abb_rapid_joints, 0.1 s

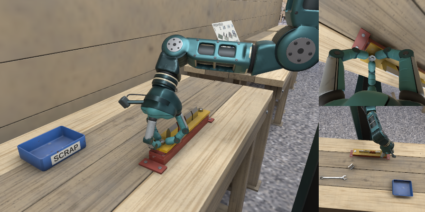R joints 7 -5 97 39 -82 104, 372 31 47, -1 0 -100, -38 -92 0, 19, tips 0 -18 135, 15 9 136, -16 9 136. Torso joints 811. Base. Camera 302 563 389, 13 -91 -40, -99 -15 1
MoveAbsJ [7.3,-4.9,97.2,38.6,-82.3,103.6], vmax, fine, tool0;
g_MoveTo 18.9;
Set_thumb [0.0,-17.9,135.4];
Set_index [15.2,8.8,135.9];
Set_middle [-15.5,9.0,135.7];
Set_torso [811.2];
Set_base [0.0,0.0,0.0];

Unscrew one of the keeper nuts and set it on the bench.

MoveAbsJ [3.5,-9.8,101.8,29.8,-64.6,129.0], vmax, fine, tool0;
g_MoveTo 10.8;
Set_thumb [0.0,-13.6,134.5];
Set_index [10.0,5.7,133.9];
Set_middle [-11.0,6.4,133.7];
Set_base [0.1,0.0,0.0];
